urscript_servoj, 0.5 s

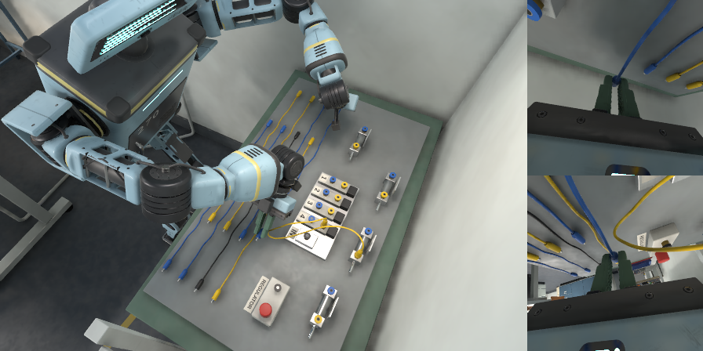R joints 128 6 -119 79 -89 103 -15, 537 -146 89, 1 -65 -76, 99 -8 9, 11. L joints 129 40 -121 91 -107 98 -33, 551 396 87, 1 65 -76, -99 -8 -8, 11. Torso joints 405. Base. Camera 719 -430 939, -26 44 -86, 87 49 -1
servoj([2.2308, 0.0970, -2.0795, 1.3709, -1.5449, 1.7940, -0.2700]) # right
rq_move(229) # right
servoj([2.2563, 0.7014, -2.1139, 1.5927, -1.8746, 1.7057, -0.5809]) # left
rq_move(230) # left
set_torso([0.405])
set_base([0.000, 0.000, 0.0000])

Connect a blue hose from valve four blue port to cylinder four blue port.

servoj([2.3663, 0.2436, -1.9180, 1.4790, -1.4530, 1.6836, -0.0620]) # right
rq_move(255) # right
servoj([2.3335, 0.6372, -1.9157, 1.4830, -1.6575, 1.6713, -0.3804]) # left
rq_move(255) # left
set_base([0.000, 0.000, -0.0001])
